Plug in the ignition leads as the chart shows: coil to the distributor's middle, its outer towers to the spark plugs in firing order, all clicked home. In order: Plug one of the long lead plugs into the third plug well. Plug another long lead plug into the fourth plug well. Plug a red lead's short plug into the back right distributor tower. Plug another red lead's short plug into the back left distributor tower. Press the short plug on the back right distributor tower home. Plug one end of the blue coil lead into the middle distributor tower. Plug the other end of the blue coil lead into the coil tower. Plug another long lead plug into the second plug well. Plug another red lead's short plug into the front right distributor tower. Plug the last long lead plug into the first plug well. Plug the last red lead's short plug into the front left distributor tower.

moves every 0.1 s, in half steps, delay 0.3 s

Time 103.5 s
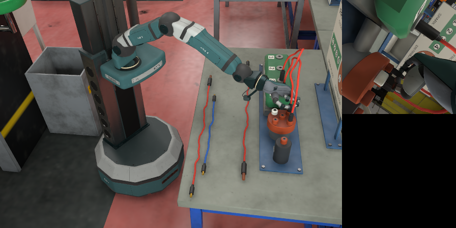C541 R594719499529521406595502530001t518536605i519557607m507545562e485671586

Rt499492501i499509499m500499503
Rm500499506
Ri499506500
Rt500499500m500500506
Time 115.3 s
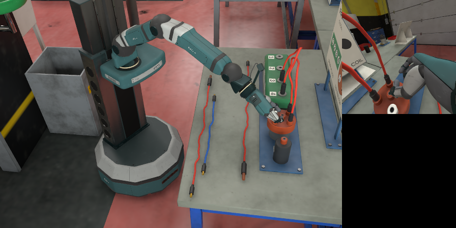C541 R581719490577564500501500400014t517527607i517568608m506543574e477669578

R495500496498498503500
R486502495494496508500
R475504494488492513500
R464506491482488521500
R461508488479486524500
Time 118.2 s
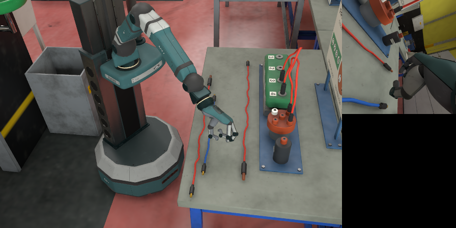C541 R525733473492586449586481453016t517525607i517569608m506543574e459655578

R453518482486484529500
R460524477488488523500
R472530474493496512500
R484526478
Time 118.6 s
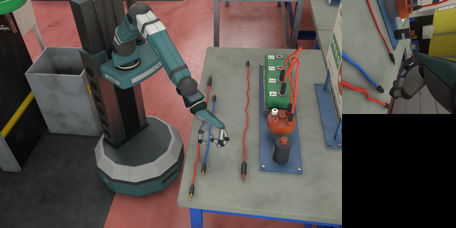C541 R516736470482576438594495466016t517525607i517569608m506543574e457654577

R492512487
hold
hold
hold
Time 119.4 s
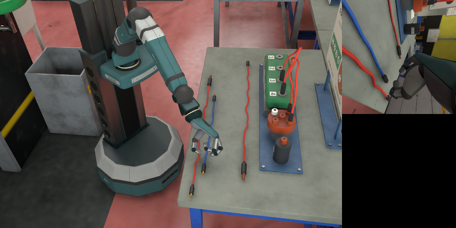C541 R510742465478572434595501469016t517525607i517569608m506543574e456658573

R493536480500502500500
R494524481
R496512489
hold
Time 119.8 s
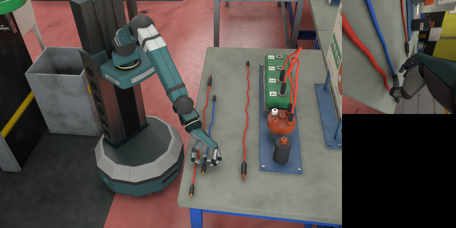C541 R509752461476572435595502468016t517525607i517569608m506543574e458664567

Rt500499500
Rt500505500i500495500
hold
Rt501504500i500495500
Ri501494500
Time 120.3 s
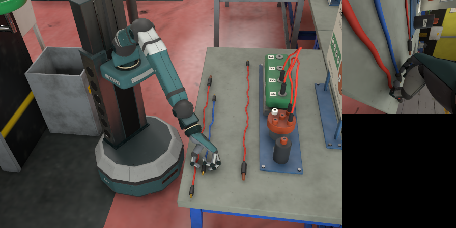C541 R508753459476572435595502468016t517525606i517569608m506543574e458665566

R503502500t501502500i501494500
Rt501498500i501494500
Rt501497500i501494500
Ri501494500
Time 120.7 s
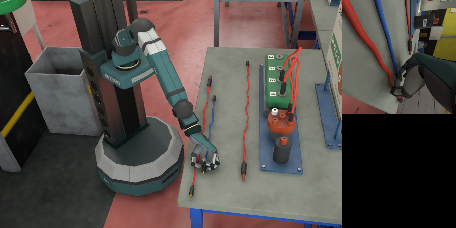C541 R508753459476572435595502468010t516529607i518564608m506543574e458665566

Ri501494499
Ri500494499
Rt501504499i500496498
Rt502514495i502489493m500500498
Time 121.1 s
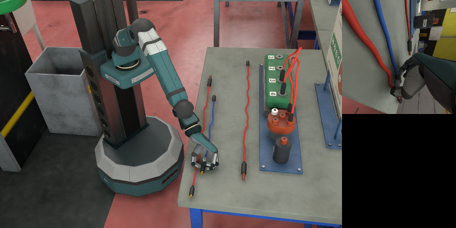C541 R509753459476572435595502468008t517527606i519557608m506543574e458666566

Rt503522490i504482486m500500497
Rt503523487i505479483m500500497
Rt503523486i505476482m500500497
Rt503523486i505476481m500500497
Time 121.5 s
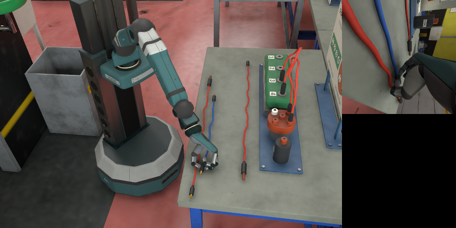C541 R509753459476572435595502468006t517528607i519555609m506543574e458665566

R498506499500500500500m500500497
R500506497
Rt503522485m500500497
R500494503
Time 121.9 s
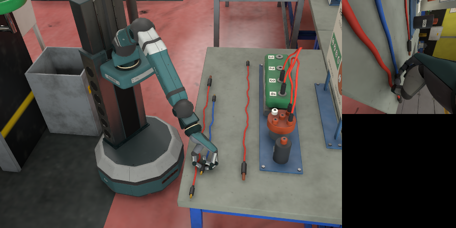C541 R509753460476572435595502468003t517531608i519556610m506543569e458665567

R503472510501500498500m500500497
R498444513504504495500t502521486i505476481m500500497
R486428509508512489500t501517489i504479485
R474430501513520482500t501512492i503483488m500501497
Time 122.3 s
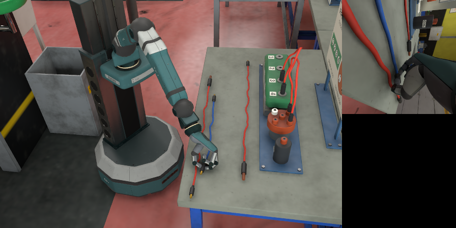C541 R509751460476572435595502468003t518532608i519556611m506543566e458664568

R467438490516526479500t501510493i503485490
R462444487514528478500m500501499
R461448486514528478500m500501500
R458448486516528479500
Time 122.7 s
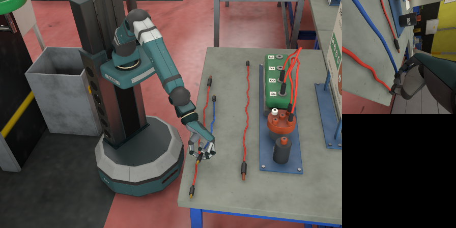C541 R505737461477580444590495456004t518532608i519556611m506544562e454657572

R460450487516528479500
R459450484514530478500
R459450484514530478500
R458450486513530480500
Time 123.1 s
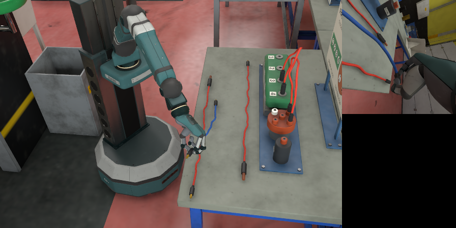C541 R496727459480588458577487438004t518532608i518556611m506545562e449654574

R460450487511528478500
R460450487511530478500
R460452487511530478500
R461454488511530478500
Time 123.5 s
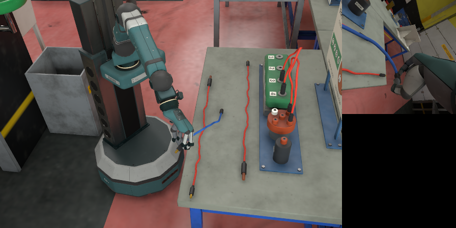C541 R489718457486594468562483423004t518531608i518556611m506545562e446652574

R466456492511530478500
R471458496514530478500
R474462498514530478500
R480466500511528478500
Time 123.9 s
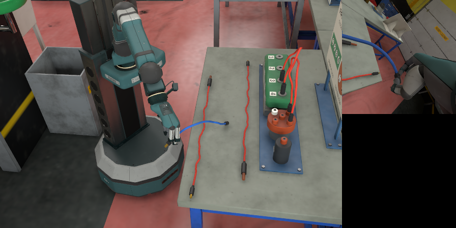C541 R482708455497598478541481411004t518531608i518556611m506545562e443651574

R485470504511528478500
R490474510512528477500t499510493
R498480513514528475500
R506486519515528476500
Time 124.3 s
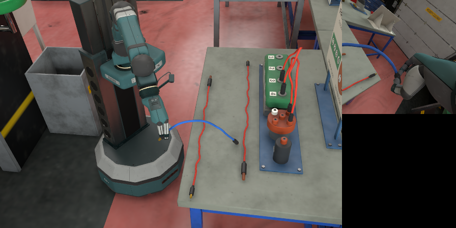C541 R477699455511599488516486402004t518531608i518556611m506545562e440650575

R513490522515526476500
R521494528515526476500
R531500536517526478500
R540508543520524477500
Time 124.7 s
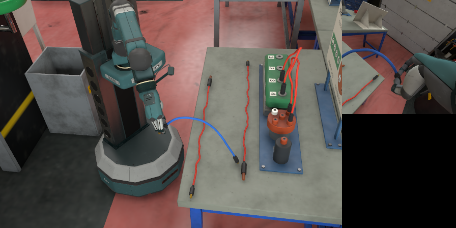C541 R479696459527596494494496400004t518532608i518557611m506545562e440648577

R550514547520524477500
R558520553520524477500
R568524559520524477500
R577524560517522478500t500511493i504483488
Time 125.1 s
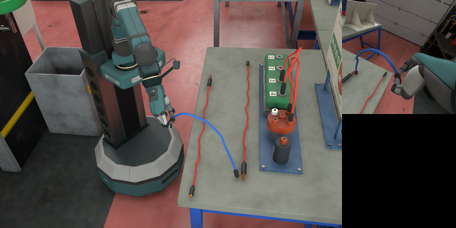C541 R486697466540592499478509403004t518532608i518557611m506545562e441646580

R588526559514518478500t499510493
R595524556509512482500i503484489
R599524552503506482500t499512492i504482487
R602520547498500483500t499511493i503482488
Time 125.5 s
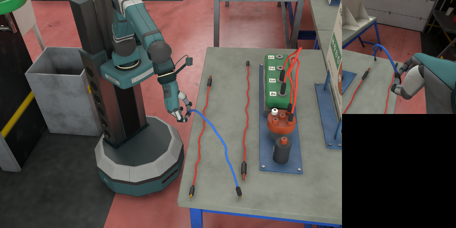C541 R500701479555584502465526410004t518532608i518557611m506545562e444644585

R605518544493494482500t500512493
R607518538488490483500t501514491i503480485
R609516532483486482500t502516490i504478484
R610516527480484483500t502518488i504477481
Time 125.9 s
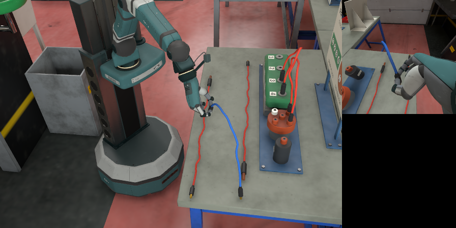C541 R524706490566575502467531411004t516532608i519557611m506545562e450643590

R611514526478482483500t503520487i505475480
R612514524473480482500t503521486i506474478
R610514523473482482500
R608516519476482482500
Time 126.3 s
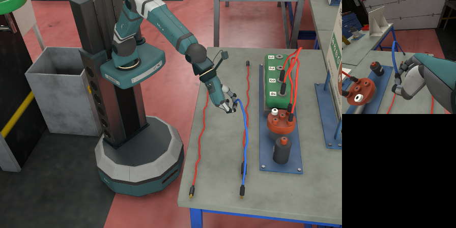C541 R547709496574567500480522405004t516532608i519557611m506545562e457646590

R606516515478484483500
R598518509481486486500
R587520498486490489500
R570520487492494494500
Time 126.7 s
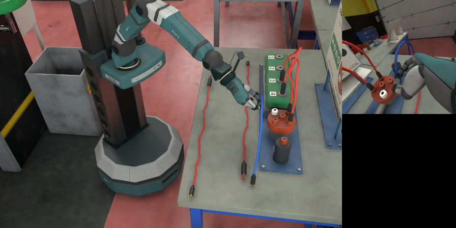C541 R570712500582558499494507400004t517532608i518557611m506545562e467653587

R553520482495496496500
R534514485
R515508494
Rt502520487i505475480
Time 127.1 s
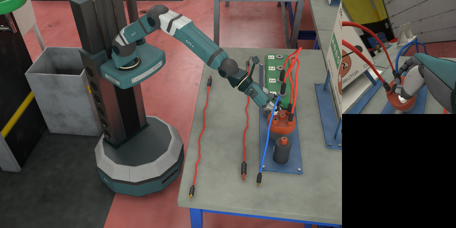C541 R586716498584554500500501400004t517532608i518557611m506545562e477663583

Rt502518488i505477482
Rt501514491i504480486m500500499
R500500497t501509494i503484489
hold
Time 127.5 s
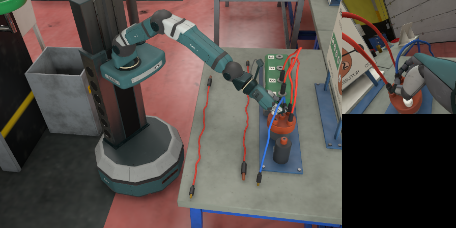C541 R588717498585553500501500400004t517532608i519557611m506545562e478666582

Rm500500501
hold
hold
hold
